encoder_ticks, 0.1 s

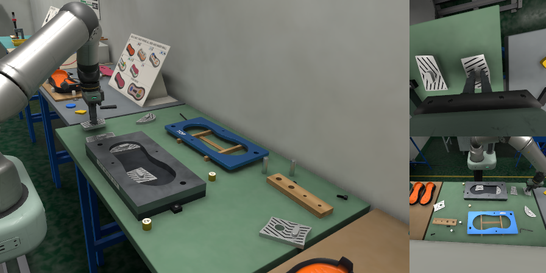R joints -30 61 38 75 -39 57 -99, 439 493 35, 0 0 -100, 12 99 0, 12. Torso joints 520. Base. Camera 50 -723 538, 55 72 -42, 80 -59 4
1710,2742,2476,2898,1604,2698,920,12,520,0,0,2048

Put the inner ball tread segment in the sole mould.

1767,2655,2476,3000,1637,2678,987,0,520,0,0,2048
